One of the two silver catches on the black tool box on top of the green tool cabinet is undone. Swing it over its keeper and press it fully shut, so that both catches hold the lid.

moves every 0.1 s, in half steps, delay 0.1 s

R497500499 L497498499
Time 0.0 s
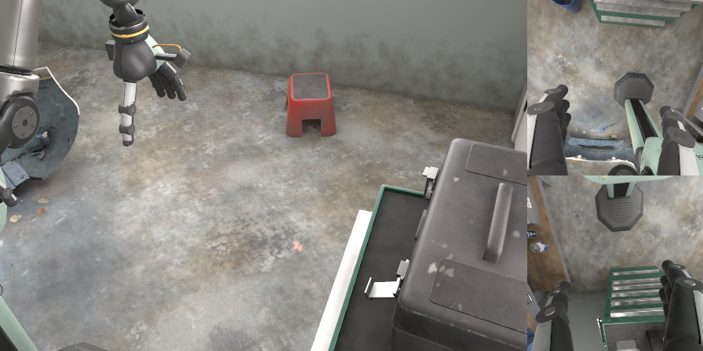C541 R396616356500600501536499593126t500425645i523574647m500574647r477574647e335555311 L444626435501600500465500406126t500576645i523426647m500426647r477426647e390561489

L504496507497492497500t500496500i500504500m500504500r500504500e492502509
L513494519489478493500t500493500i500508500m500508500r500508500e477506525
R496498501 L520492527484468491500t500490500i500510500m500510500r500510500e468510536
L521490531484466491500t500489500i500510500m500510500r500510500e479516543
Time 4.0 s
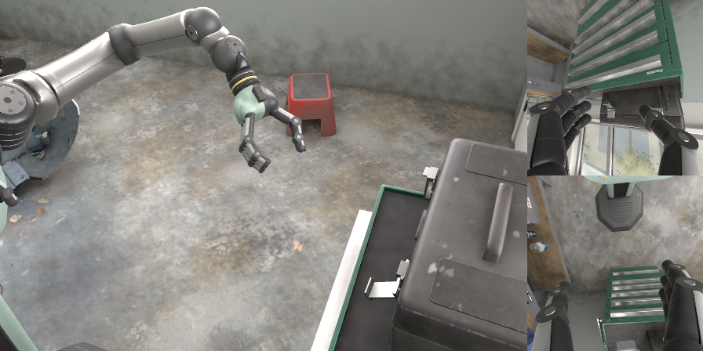C541 R397616357500600501536499593126t500425645i523574647m500574647r477574647e335555311 L503661442542560432585500553070t500544645i523457647m500457647r477457647e407637527

L535518408484486528500e583542432
L535514404486486528500e579526427
L532508401490484527500e575522420
L529506398494484525500
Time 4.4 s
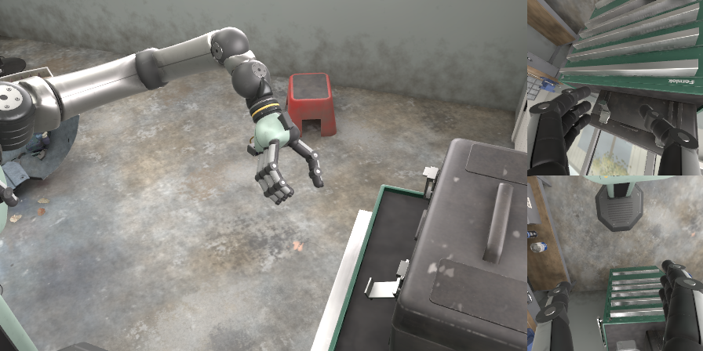C541 R397616356500600501536499593126t500425645i523574647m500574647r477574647e335555311 L511666422537560429576525560070t500544645i523457647m500457647r477457647e424647513

L526502394497484522500
L525498397498482520500
L525492397501480515500
L522488396502478512500
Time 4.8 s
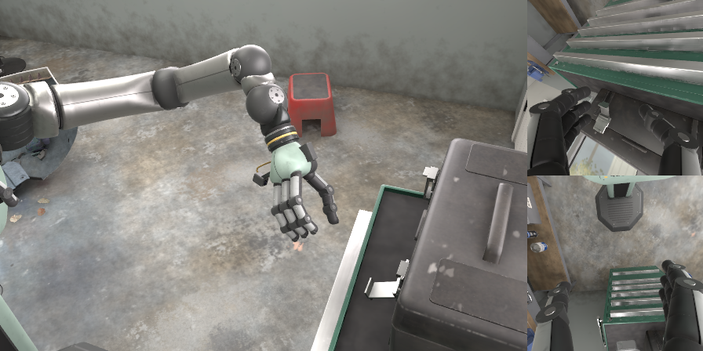C541 R397616356500600500536500593126t500425645i523574647m500574647r477574647e335555311 L518667399536564432562538568070t500544645i523457647m500457647r477457647e439649493

L520484403504474507500
L518482422504470501500
L514482441503476497500
L511484456501488497500
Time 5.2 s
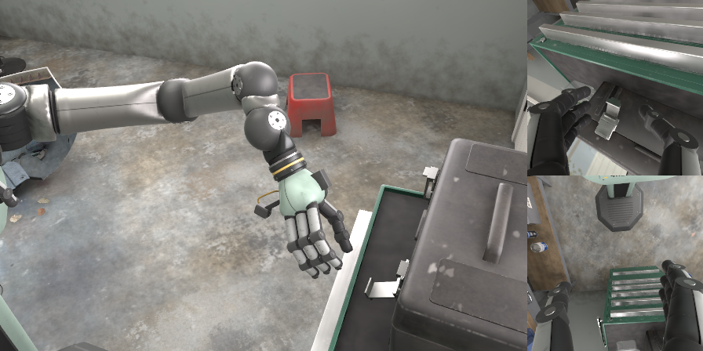C541 R397616356500600501536499593126t500425645i523574647m500574647r477574647e335555311 L523664380545568442546538580070t500544645i523457647m500457647r477457647e447645474

L506490475
L501496489
L497498499
hold
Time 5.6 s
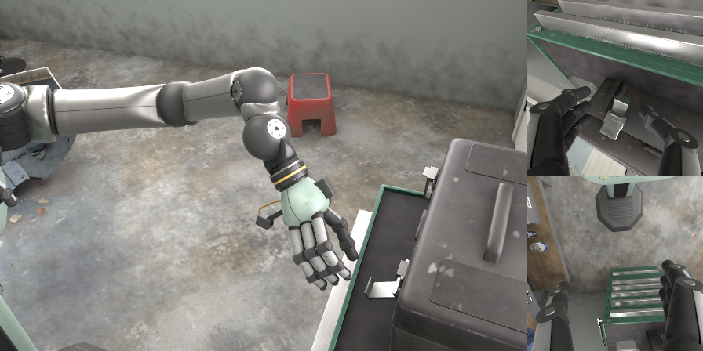C541 R396616356500600501536499593126t500425645i523574647m500574647r477574647e335555311 L525663376548568444544537582070t500544645i523457647m500457647r477457647e449643468

hold
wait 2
L496496499
hold
hold
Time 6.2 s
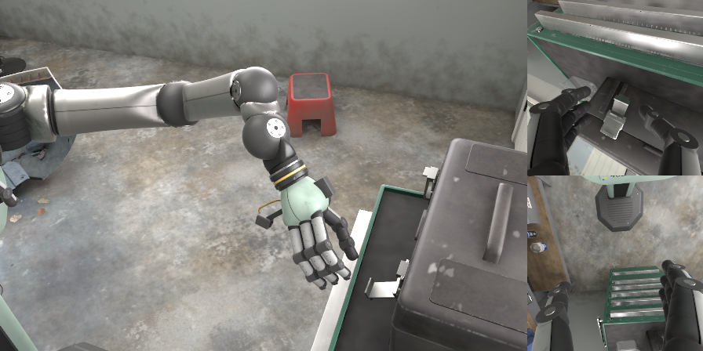C541 R397616356500600501536499593126t500425645i523574647m500574647r477574647e335555311 L524662376547567444544537582070t500544645i523457647m500457647r477457647e449643468

L499502498497500499500
L518516492486506503500
L537532485473510509500
L542532475468510511500
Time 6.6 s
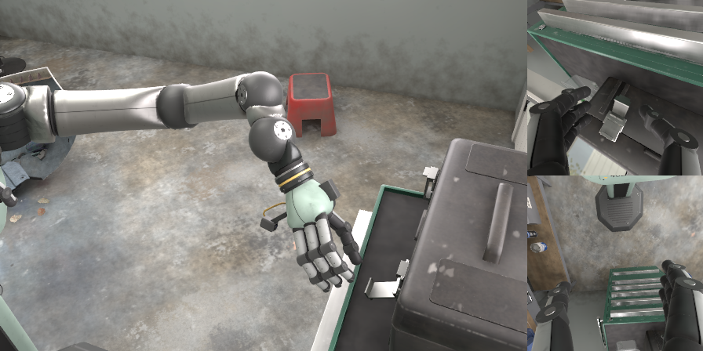C541 R396616356500600501536499593126t500425645i523574647m500574647r477574647e335555311 L527665374545564438545544578070t500544645i523457647m500457647r477457647e449645469

L535520467465506509500
L523504469466502511500
L515486480468496513500
L506466494472492516500
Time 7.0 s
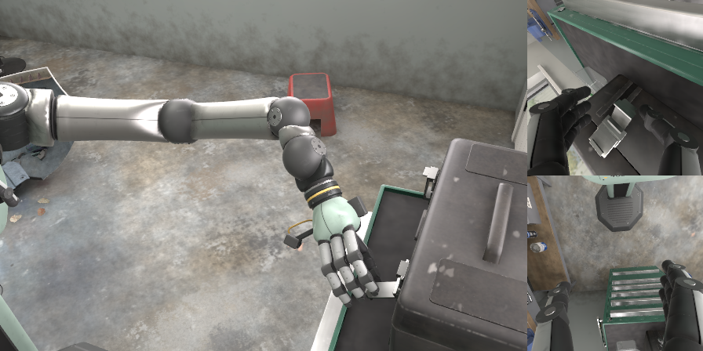C541 R397616356500600501536499593126t500425645i523574647m500574647r477574647e335555311 L534668368537550422543566562070t500544645i523457647m500457647r477457647e448652464

L499454504475488519500
L498446507477484520500
L497446505481480519500
L504452499486478522500
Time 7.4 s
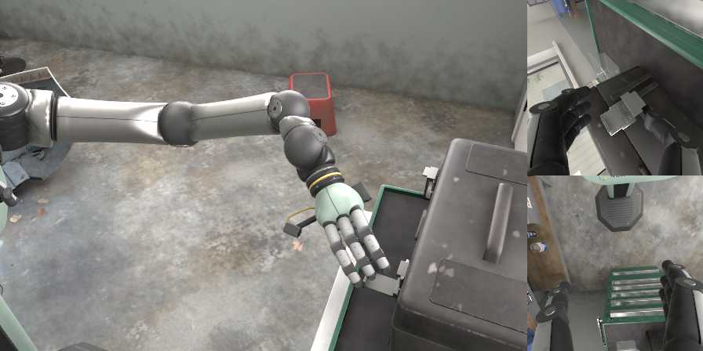C541 R396616357500600501536499593126t500425645i523574647m500574647r477574647e335555311 L536659369540540418526581552070t500545645i523457647m500457647r477457647e448654465

L511458494489474523500
L515468489493472523500
L515474489497472524500
L513480487500472525500
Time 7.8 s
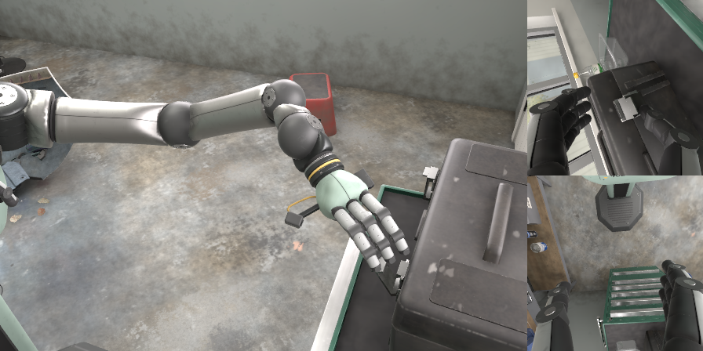C541 R397616356500600501536499593126t500425645i523574647m500574647r477574647e335555311 L539651367549542424501587549070t500545645i523457647m500457647r477457647e449652462

L513484489502472525500
L511488490502474525500
L510490492502474525500
L509492495500474525500
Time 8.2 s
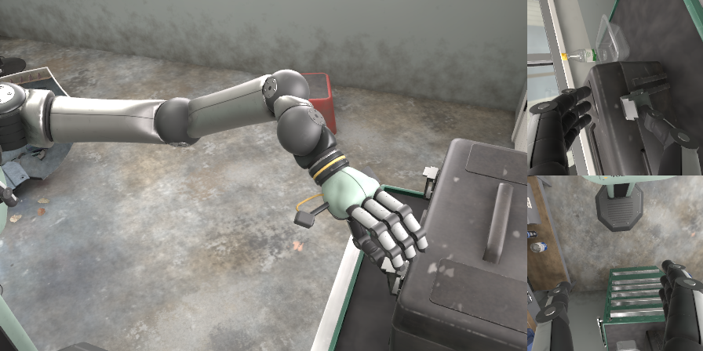C541 R396616356500600501536499593126t500425645i523574647m500574647r477574647e335555311 L542648365554553435474585547070t500545645i523457647m500457647r477457647e450645454

L510492499500474525500
L509494501497476524500
L506496500495478523500t500498500i500502500m500502500r500502500
L506502500497476524500t500497500
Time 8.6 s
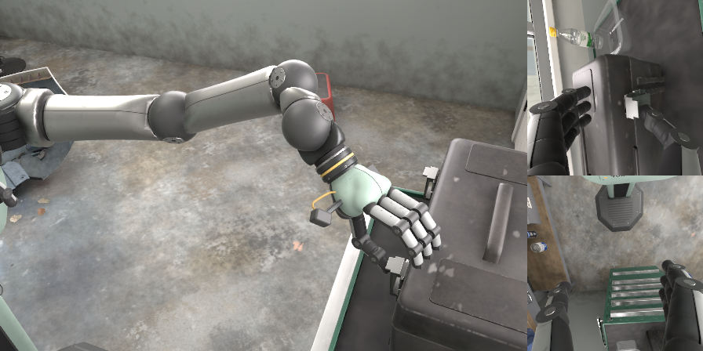C541 R396616356500600501536499593126t500425645i523574647m500574647r477574647e335555311 L545648366555562444451578538070t500545645i523457647m500457647r477457647e451635445

L506502500501474523500t500489499i500505500m500505500r500505500
L502502499503484514500t500499500i500501500m500501500r500501500
hold
hold
